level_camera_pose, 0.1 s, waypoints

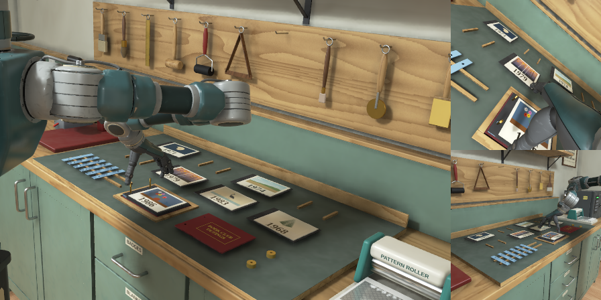R -204 525 1315, -5 100 4, 65 0 76, 96, tips 16 -11 123, 24 127 113, 4 127 121, -15 127 113, -28 76 109. Base. Camera 612, 2 31 95, 100 -6 0
R449631579495600504565500576096t500500500i500500500m500500500r500500500l500500500 B500500500

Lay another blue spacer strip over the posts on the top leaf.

R431632596493600505566501575096t501500500 B500501500
